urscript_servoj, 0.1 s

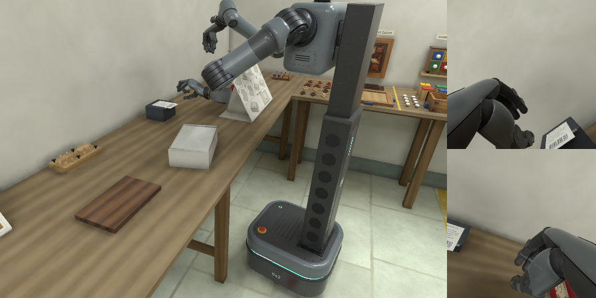R joints 52 20 -42 106 18 -111 69, 585 -13 1123, 0 0 -100, 97 -22 0, 16, tips 17 30 124, 25 63 125, 6 63 125, -14 64 121. L joints 36 51 -70 108 136 77 -74, 616 173 939, 81 16 -57, -56 -10 -82, 30, tips 17 -23 124, 26 -70 125, 6 -70 124, -13 -40 67. Torso joints 738. Base. Camera -346 1253 1395, 49 -73 -47, -83 -56 2
servoj([0.9062, 0.3421, -0.7397, 1.8414, 0.3129, -1.9287, 1.2023]) # right
rq_move(212) # right
set_thumb([0.017, 0.030, 0.124]) # right
set_index([0.025, 0.063, 0.125]) # right
set_middle([0.006, 0.063, 0.125]) # right
set_ring([-0.014, 0.064, 0.121]) # right
servoj([0.6335, 0.8886, -1.2226, 1.8815, 2.3778, 1.3462, -1.2829]) # left
rq_move(176) # left
set_thumb([0.017, -0.023, 0.124]) # left
set_index([0.026, -0.070, 0.125]) # left
set_middle([0.006, -0.070, 0.124]) # left
set_ring([-0.013, -0.040, 0.067]) # left
set_torso([0.738])
set_base([0.000, 0.000, 0.0000])

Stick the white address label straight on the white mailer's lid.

servoj([0.9069, 0.3420, -0.7396, 1.8398, 0.3133, -1.9284, 1.2020]) # right
servoj([0.6296, 0.8420, -1.2305, 1.8092, 2.3513, 1.3282, -1.2585]) # left
rq_move(175) # left
set_index([0.025, -0.070, 0.125]) # left
